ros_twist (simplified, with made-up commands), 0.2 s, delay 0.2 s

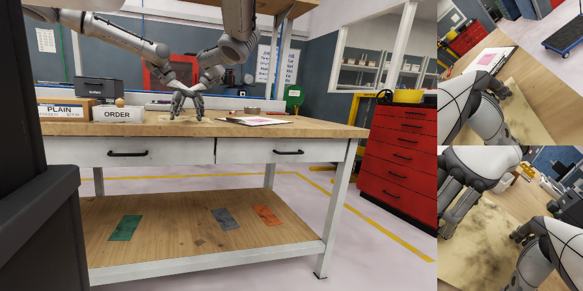R 744 -278 865, 0 2 -100, 0 100 2, 103, tips 9 -6 133, 25 113 135, 7 113 135, -11 113 131. L 606 -245 866, 0 -1 -100, 0 100 -1, 91, tips 10 2 134, 25 -105 137, 7 -107 136, -11 -103 133. Camera -224 -185 967, 94 -23 -25, -22 -97 6

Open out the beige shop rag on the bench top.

right_twist: {linear: {x: 0.000, y: 0.000, z: 0.000}, angular: {x: 0.00, y: 0.00, z: 0.00}}
right_gripper: {position: 0.103}
right_thumb: {thumb_x: 0.000, thumb_y: 0.000, thumb_z: 0.000}
right_index: {index_x: 0.000, index_y: 0.000, index_z: 0.000}
right_middle: {middle_x: 0.000, middle_y: 0.000, middle_z: 0.000}
right_ring: {ring_x: 0.000, ring_y: 0.000, ring_z: 0.000}
left_twist: {linear: {x: 0.002, y: 0.002, z: 0.001}, angular: {x: 0.00, y: 0.00, z: 0.00}}
left_gripper: {position: 0.104}
left_thumb: {thumb_x: 0.000, thumb_y: -0.005, thumb_z: 0.002}
left_index: {index_x: 0.000, index_y: 0.005, index_z: 0.004}
left_middle: {middle_x: 0.000, middle_y: -0.006, middle_z: 0.001}
left_ring: {ring_x: 0.000, ring_y: 0.000, ring_z: 0.000}
